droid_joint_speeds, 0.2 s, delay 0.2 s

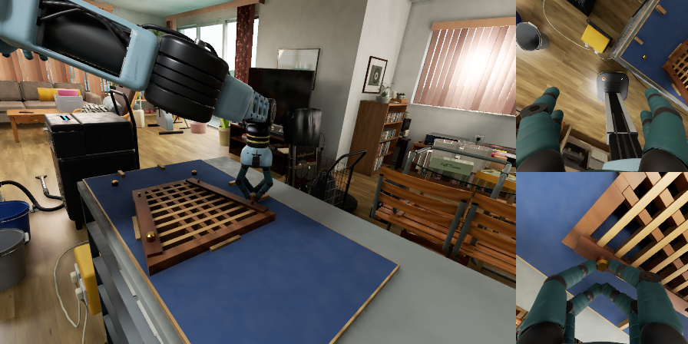R joints 33 68 -42 74 -106 79 75, 451 -518 72, 0 0 -100, -24 97 0, 12, tips 19 -13 130, 19 15 131, -19 5 128, -19 -7 128. L joints 119 47 -93 115 -65 98 -20, 385 143 378, 0 0 -100, 0 -100 0, 112, tips 19 66 131, 19 -66 131, -19 -66 131, -19 66 131. Torso joints 818. Base. Camera -172 -666 372, 91 21 -35, 25 -97 8

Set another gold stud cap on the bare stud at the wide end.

[0.00, -0.04, -0.01, -0.03, -0.02, -0.02, 0.00, 1.00, 0.000, 0.000, 0.000, 0.000, 0.000, 0.000, 0.000, 0.000, 0.000, 0.000, 0.000, 0.000, 0.00, 0.00, 0.00, 0.00, 0.00, 0.00, 0.00, 0.00, 0.000, 0.000, 0.000, 0.000, 0.000, 0.000, 0.000, 0.000, 0.000, 0.000, 0.000, 0.000, 0.000, 0.000, 0.000, 0.00]
